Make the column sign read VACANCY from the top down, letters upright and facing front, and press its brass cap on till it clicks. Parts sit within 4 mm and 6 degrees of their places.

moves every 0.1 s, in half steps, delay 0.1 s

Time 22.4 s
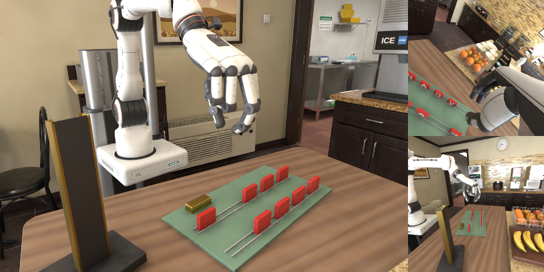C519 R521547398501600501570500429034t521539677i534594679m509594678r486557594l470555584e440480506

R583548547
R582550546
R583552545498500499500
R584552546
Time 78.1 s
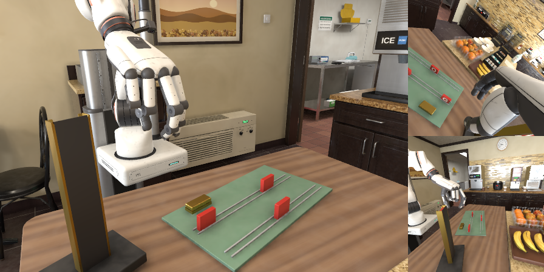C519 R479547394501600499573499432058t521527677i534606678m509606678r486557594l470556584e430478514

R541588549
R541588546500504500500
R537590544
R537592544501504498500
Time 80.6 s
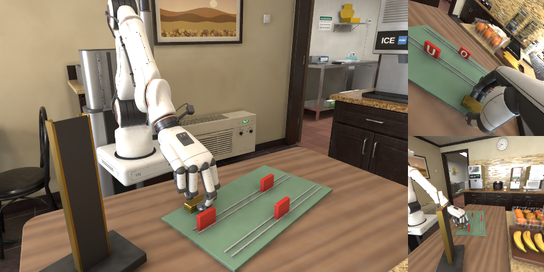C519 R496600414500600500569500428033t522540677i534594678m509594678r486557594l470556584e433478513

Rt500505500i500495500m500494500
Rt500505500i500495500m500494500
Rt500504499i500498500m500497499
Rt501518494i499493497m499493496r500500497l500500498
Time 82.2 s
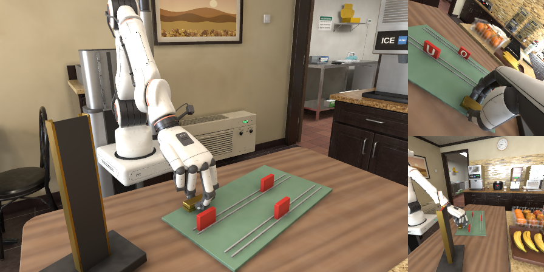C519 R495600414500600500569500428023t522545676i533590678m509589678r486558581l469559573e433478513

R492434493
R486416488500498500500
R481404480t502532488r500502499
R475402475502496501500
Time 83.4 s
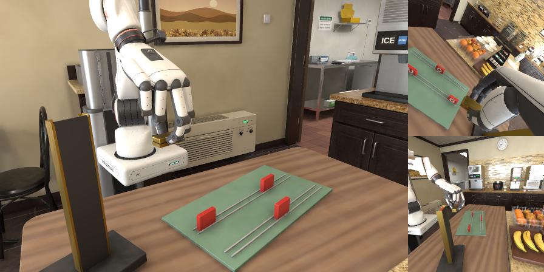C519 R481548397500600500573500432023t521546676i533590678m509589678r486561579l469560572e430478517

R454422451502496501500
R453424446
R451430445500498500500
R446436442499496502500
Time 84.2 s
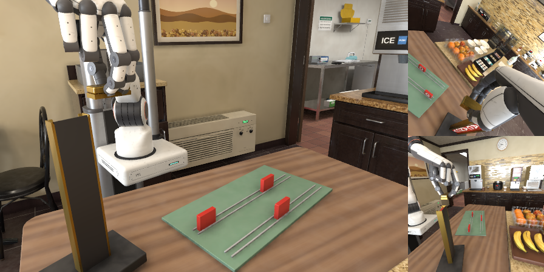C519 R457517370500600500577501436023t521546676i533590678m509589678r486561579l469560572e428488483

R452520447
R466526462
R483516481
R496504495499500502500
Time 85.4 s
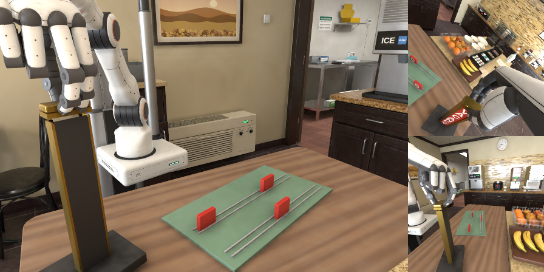C519 R448524360500600501577501437023t521546676i533590678m509589678r486561579l469560572e425493474

R501508503
R501508503
R501508503
R501510503
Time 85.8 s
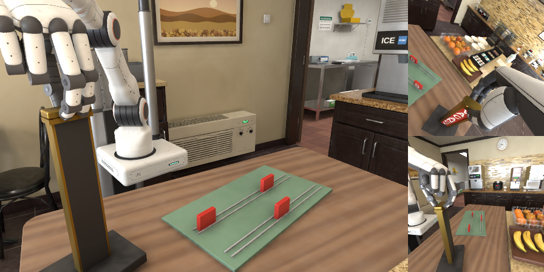C519 R448526360500600501577500437023t521546676i533589678m509589678r486561579l469560572e425492475

R501508503
R501498503
hold
hold
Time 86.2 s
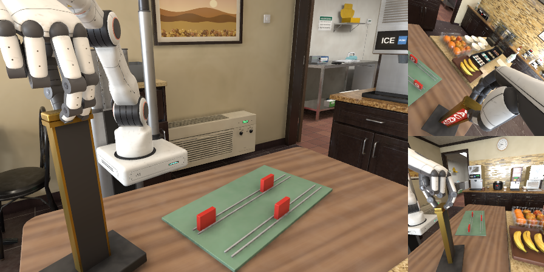C519 R448527360500600500577500437023t521545676i533589678m509589678r486561579l469560572e425492476

hold
hold
hold
R501504503
R501510503
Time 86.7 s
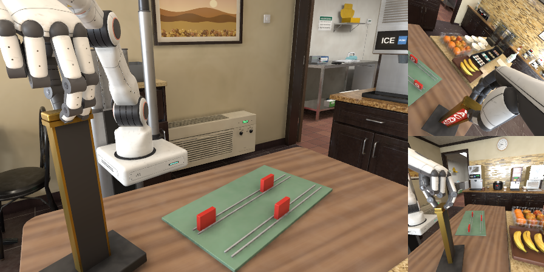C519 R448527360500600500577500437023t521545676i533589678m509589678r486561579l469560572e425492476

R501516503
R499522502
R499526502
R500528500
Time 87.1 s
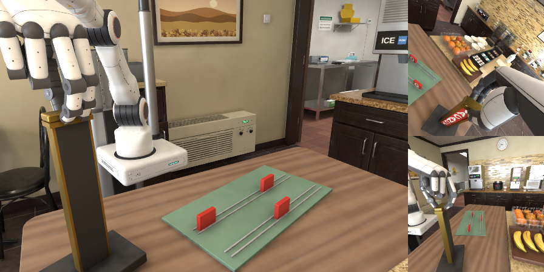C519 R448527360501600499577499437022t520546676i533589677m509589677r486561579l469560572e425491477

R500530500
hold
hold
R500516500
R500506500
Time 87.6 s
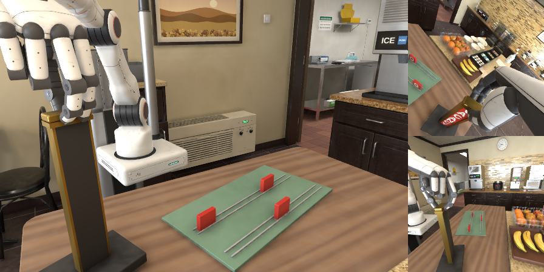C519 R448527360500600499577499436022t520545676i533589677m509589677r486561579l469560572e425491477

R502500501
R501494503
hold
R501494503500498500500
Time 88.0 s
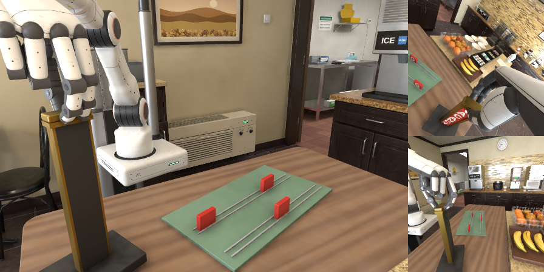C519 R448527360500600501577500437023t521545676i533589678m509589677r486561579l469560572e425492476

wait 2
R501496503
R501498503t503525492i499488497m500488496
Rt501509498i500496499m500496499
Rt500499500i500501500m500501500
Rt500499500i499501500
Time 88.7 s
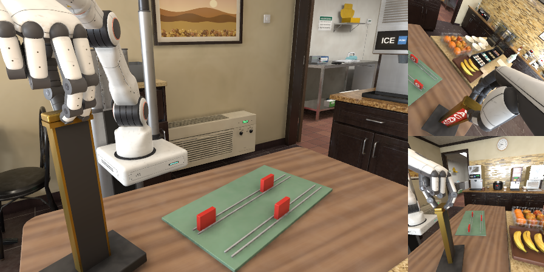C519 R448527360500600500578500437026t521543677i534591678m509590678r486561579l469560572e425492475

Rt500499500i499502500m500502500
Rt500499500i500502500m500502500
Rt500494500i500506500m500506500r500499502l500499502
Rt500489499i500509500m500509500
Rt500491500i500507500r500497508l501497507
Rt500496500r500498506l501498504
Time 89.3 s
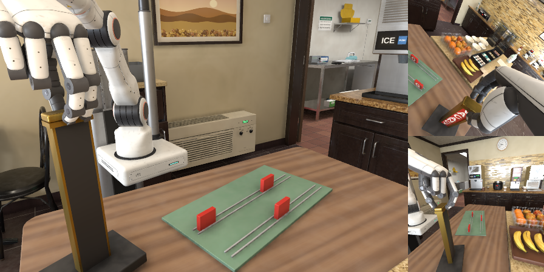C519 R448527360500600501578500437039t521537676i533597678m509597678r486560581l468559573e425492475

R498496503t501498500i501502500m500502500r500496506l501498507
R500478504t501495500i501505500m500506500r500498505l501499506
R499458506i500505500
R498446520r500500503
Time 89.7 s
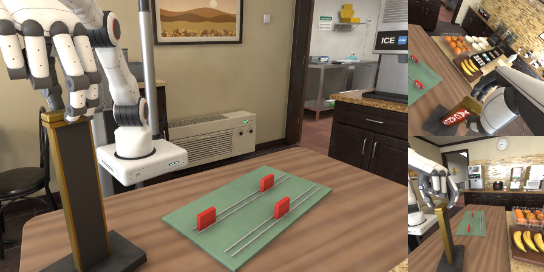C519 R448524360500600500578500437053t521529676i534604678m509604678r486556590l469555583e425493474

R494440538r500501502l501500501
R491428561r500501502
R488422574
R489432565
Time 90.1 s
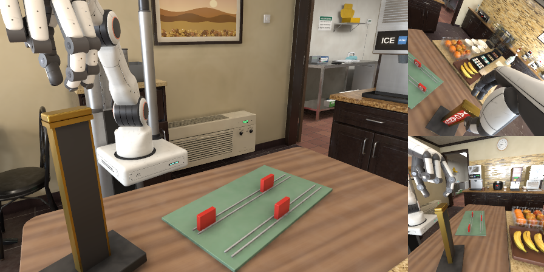C519 R447511369500600500578500437058t521527676i533606678m509606678r486557593l470555584e424489481

R494452547
R497476526
hold
hold
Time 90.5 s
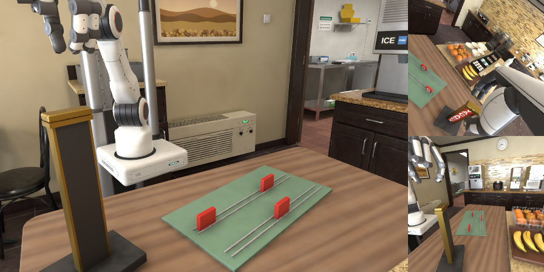C519 R445502377500600500578499437058t522527676i533606678m509606678r486557593l470555584e424487485

hold
hold
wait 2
R500500504
hold
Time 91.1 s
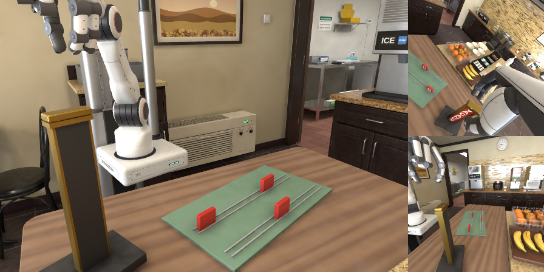C519 R445502377500600501578500437058t522527676i533606678m509606678r486557593l470555584e424487484

hold
hold
hold
R501498503
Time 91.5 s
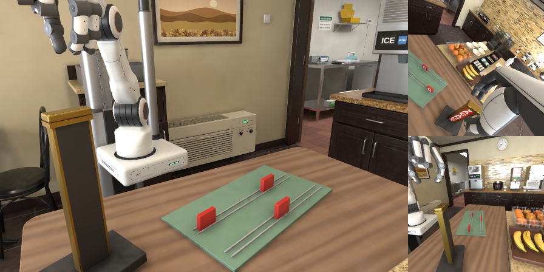C519 R445502377500600501578500437058t522527676i533606678m509606678r486557593l470555584e424487484

hold
hold
hold
hold
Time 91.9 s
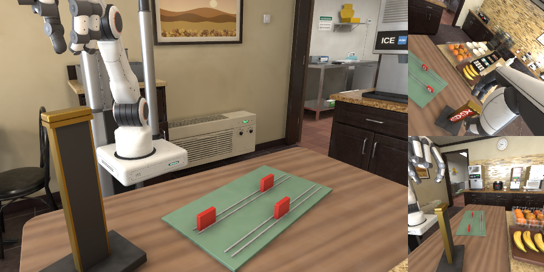C519 R445502377500600501578500437058t522527676i533606678m509606678r486557593l470555584e424487485

hold
hold
hold
hold
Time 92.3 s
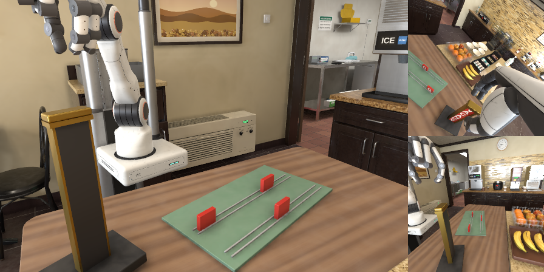C519 R445502377500600501578500437058t522527676i533606678m509606678r486557593l470555584e424487485

done
